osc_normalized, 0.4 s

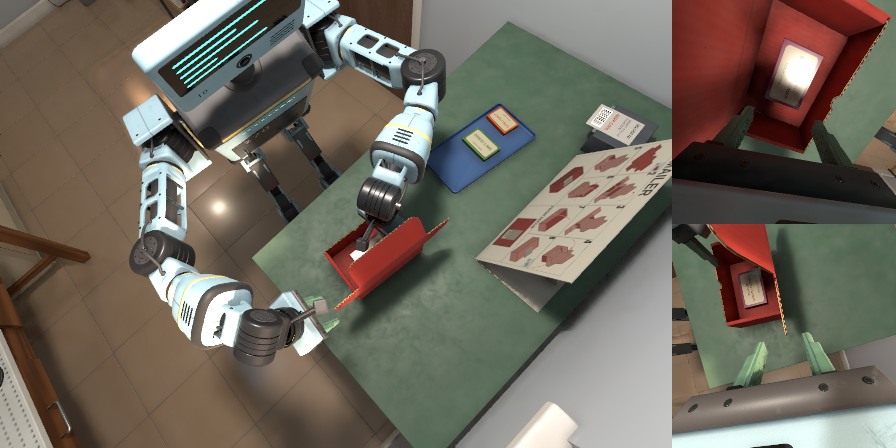R 652 -173 211, -1 44 -90, 100 1 0, 50. L 564 52 115, 1 0 -100, -99 -17 -1, 81. Base. Camera 797 -93 966, -36 7 -93, 58 80 -16

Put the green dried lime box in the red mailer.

[0.000, 0.000, 0.000, 0.000, 0.000, 0.000, 0.09, -0.077, 0.723, 0.057, -0.001, 0.008, 0.595, -0.45, 0.000, 0.000, 0.000]
